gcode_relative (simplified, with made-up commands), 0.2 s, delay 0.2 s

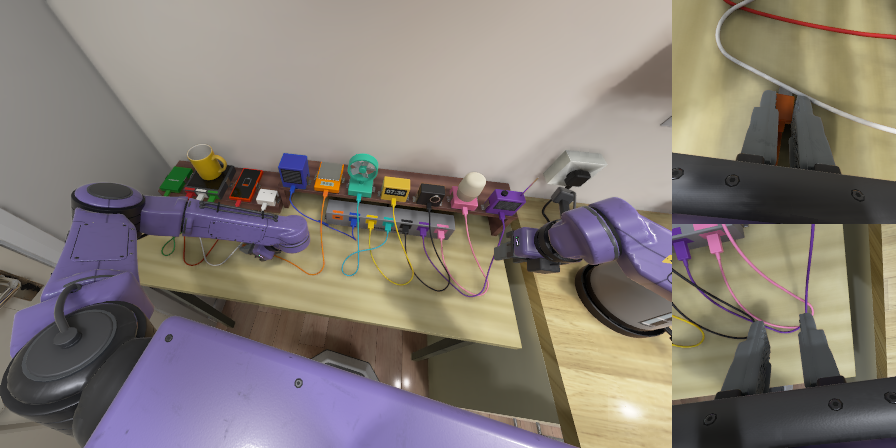R 450 -272 186, 30 4 -95, 12 -99 0, 28. L 379 364 19, -3 76 -64, 100 5 0, 16. Base. Head 16 57. Camera 116 19 680, 52 15 -84, 28 -96 0

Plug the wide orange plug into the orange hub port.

T2 G91 G1 X0.0 Y-7.3 Z4.9 A0.0 B0.0 C0.0 S0.2
